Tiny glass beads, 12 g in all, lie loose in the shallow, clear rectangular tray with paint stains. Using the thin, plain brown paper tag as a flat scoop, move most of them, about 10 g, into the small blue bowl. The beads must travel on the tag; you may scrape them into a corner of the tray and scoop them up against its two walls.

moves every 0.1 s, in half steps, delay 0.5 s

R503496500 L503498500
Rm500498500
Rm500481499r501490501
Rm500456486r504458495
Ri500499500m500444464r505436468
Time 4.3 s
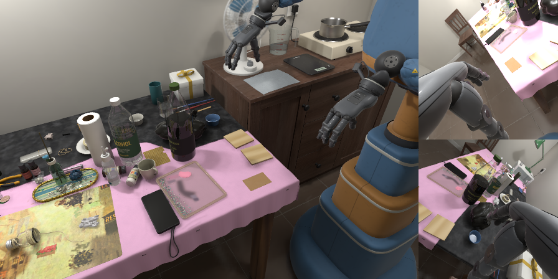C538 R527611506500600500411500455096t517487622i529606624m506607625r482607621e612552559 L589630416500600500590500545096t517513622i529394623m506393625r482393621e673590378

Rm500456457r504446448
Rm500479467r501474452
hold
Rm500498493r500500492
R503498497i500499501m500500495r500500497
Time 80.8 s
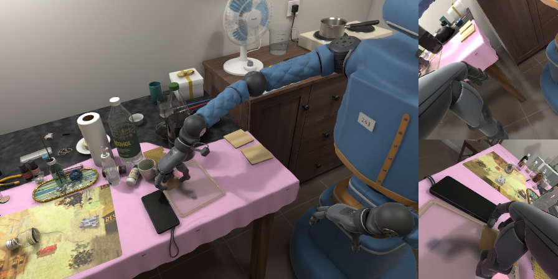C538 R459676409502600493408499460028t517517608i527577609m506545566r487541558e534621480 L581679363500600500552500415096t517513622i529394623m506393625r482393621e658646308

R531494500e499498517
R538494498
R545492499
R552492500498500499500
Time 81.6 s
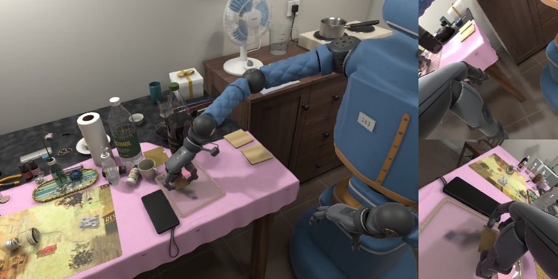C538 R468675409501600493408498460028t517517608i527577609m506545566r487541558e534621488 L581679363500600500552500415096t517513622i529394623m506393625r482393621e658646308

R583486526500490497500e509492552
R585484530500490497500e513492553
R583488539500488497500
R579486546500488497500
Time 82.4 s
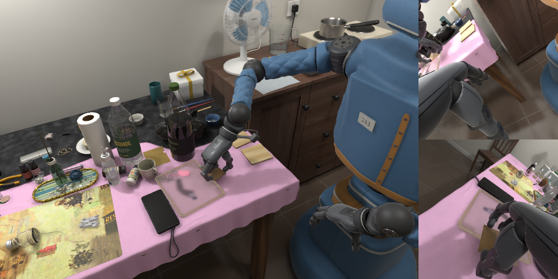C538 R501671417503600491413498450028t517517608i527577609m506545566r487541558e538620511 L581679363500600500552500415096t517513622i529394623m506393625r482393621e658646308

R543490579501488498500
R535492582501488498500
R527494586501490498500
R519494586501490498500
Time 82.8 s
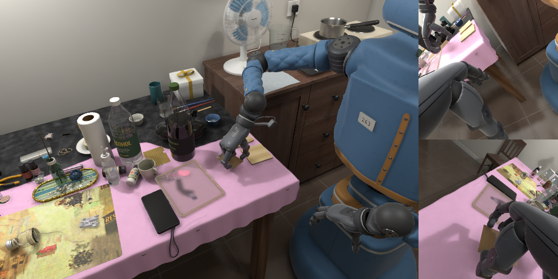C538 R514669428504600492417499444028t517517608i527577609m506545566r487541558e543619522 L581679363500600500552500415096t517513622i529394623m506393625r482393621e658646308

R510494590500490500500
R503496589502490501500
R496498588502490501500
R487500586502490501500
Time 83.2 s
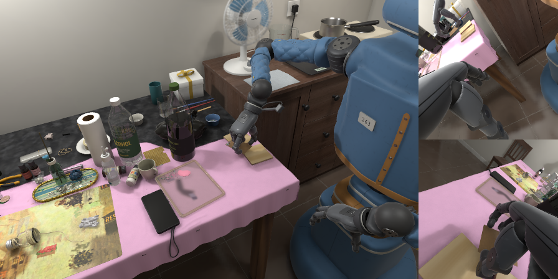C538 R523667448505600494422500437028t517517608i527577609m506545566r487541558e557610543 L581679363500600500552500415096t517513622i529394623m506393625r482393621e658646308

R481500584502490501500
R478500581503490500500e537484515
R478500573
R475498563502498501500
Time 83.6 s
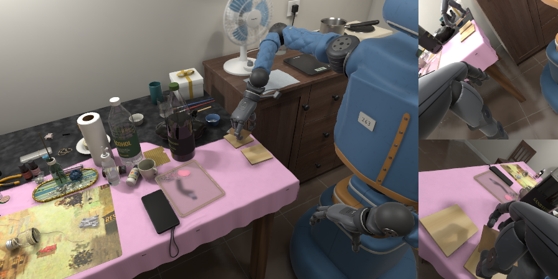C538 R524667465505600494427500432028t517517608i527577609m506545566r487541558e568601553 L581679363500600500552500415096t517513622i529394623m506393625r482393621e658646308

R476498556
R480500549
R482500540
R483500533500500503500
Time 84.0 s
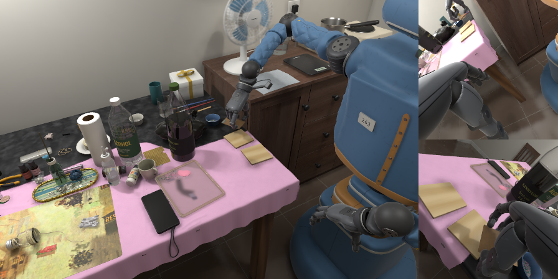C538 R519667483505600496431500427028t517517608i527577609m506545566r487541558e580594559 L581679363500600500552500415096t517513622i529394623m506393625r482393621e658647308

R486498525
R490498521
R493496515498500499500
R496496507
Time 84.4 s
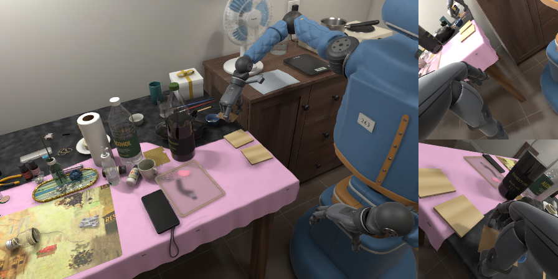C538 R513668496505600496432500427028t517517608i527577609m506545566r487541558e584592560 L581679363500600500552500415096t517513622i529394623m506393625r482393621e658647308

R500496503
hold
hold
R503500497505500497500
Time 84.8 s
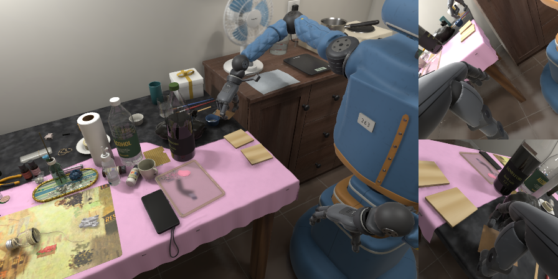C538 R511668500504600496432500427028t517517608i527577609m506545566r487541558e584592560 L581679363500600500552500415096t517513622i529394623m506393625r482393621e658647308

R503504497511500496500
R502504494514498496500
R502502494515500494500
R501498496514500496500
R501496498512500495500
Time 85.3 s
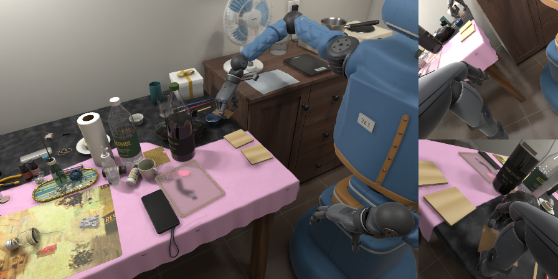C538 R510668501504600495432499427028t517517608i527577609m506545566r487541558e584592560 L581679363500600500552500415096t517513622i529394623m506393625r482393621e658647308

R501496498511500493500
R501496498511500493500
R500494497511500493500
R501494498511502493500
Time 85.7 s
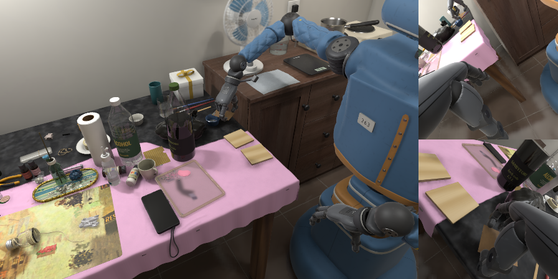C538 R510669500508599506432510427028t517517608i527577609m506545566r487541558e580594559 L581679363500600500552500415096t517513622i529394623m506393625r482393621e658647308

hold
R501496498
hold
hold
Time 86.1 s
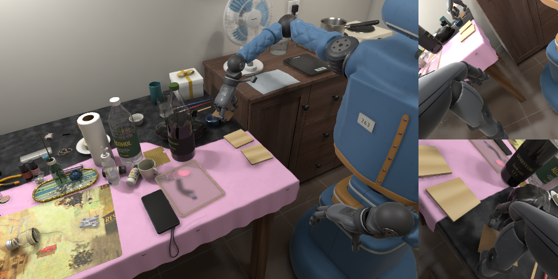C538 R510669500512598513433518428028t517517608i527577609m506545566r487541558e578595558 L581679363500600500552500415096t517513622i529394623m506393625r482393621e658647308

hold
hold
R508490491490500502500
R514484480481500504500
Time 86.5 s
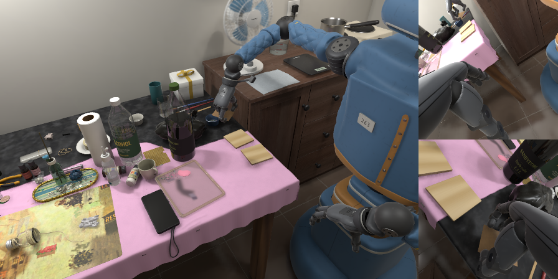C538 R510669500516597518433524430028t517517608i527577609m506545566r487541558e576596557 L581679363500600500552500415096t517513622i529394623m506393625r482393621e658647308

R527482462478500508500
R535484440480500512500
R539486423481502513500
R538490412483506511500
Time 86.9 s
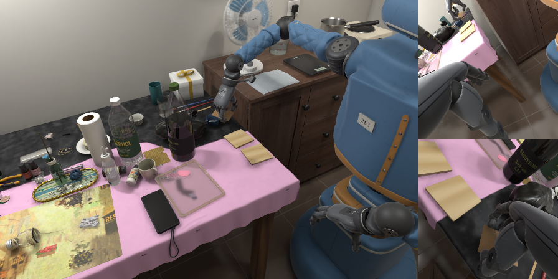C538 R511668499515598515433521429028t517517608i527577609m506545566r487541558e576596557 L581679363500600500552500415096t517513622i529394623m506393625r482393621e658647308

R535494403489510507500
R530496400496510502500
R524498397499508502500
R517498396499508502500e422550453
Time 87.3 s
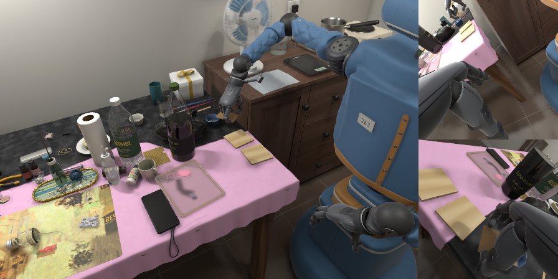C538 R516665489509600502432507427028t517517608i527577609m506545566r487541558e580594559 L581679363500600500552500415096t517513622i529394623m506393625r482393621e658647308

R508500397499510502500
R503500398500510500500
R496506397500510500500
R486504396500510500500
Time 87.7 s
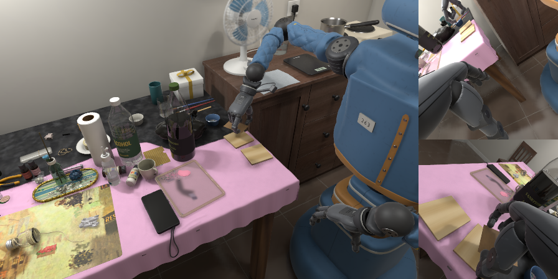C538 R523665465504600495427500432028t517517608i527577609m506545566r487541558e570600554 L581679363500600500552500415096t517513622i529394623m506393625r482393621e658647308

R476506401500508500500
R468506405499508502500
R458508407499508502500e454528403
R449510412500508500500e461520404
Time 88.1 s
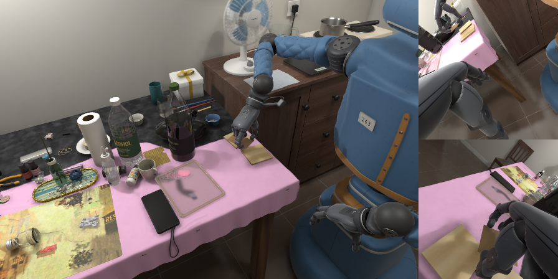C538 R524666443504600494422499437028t517517608i527577609m506545566r487541558e553612539 L581679363500600500552500415096t517513622i529394623m506393625r482393621e658646308

R438510421500508500500e470516409
R429510429499510502500e477512413
R420512440499510502500
R412514449499508502500
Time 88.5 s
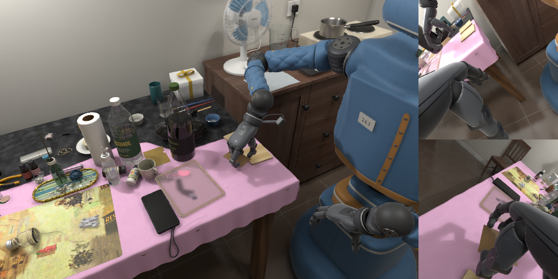C538 R518668424504600494419499442028t517517608i527577609m506545566r487541558e543619523 L581679363500600500552500415096t517513622i529394623m506393625r482393621e658646308

R406516462499508502500
R404514474499508502500
R408512488500510503500
R418508498499508502500
